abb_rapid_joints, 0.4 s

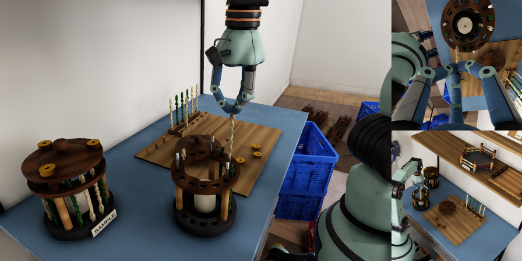R joints -30 -19 114 -7 75 68, 260 129 1075, 2 -1 -100, 81 -59 2, 2, tips 0 -6 145, 9 4 146, -11 5 146. Torso joints 154. Base. Camera 103 558 1258, 44 -77 -47, -87 -50 0
MoveAbsJ [-30.5,-19.4,113.8,-7.1,75.2,67.7], vmax, fine, tool0;
g_MoveTo 2.5;
Set_thumb [0.0,-5.9,145.2];
Set_index [8.9,4.3,146.1];
Set_middle [-10.9,5.0,145.9];
Set_torso [154.3];
Set_base [0.0,0.0,0.0];

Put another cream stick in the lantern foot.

MoveAbsJ [-30.6,-17.2,120.6,-8.5,66.9,69.4], vmax, fine, tool0;
g_MoveTo 0.0;
Set_thumb [0.0,-3.6,144.4];
Set_index [1.1,2.2,142.3];
Set_middle [-3.8,2.2,142.0];
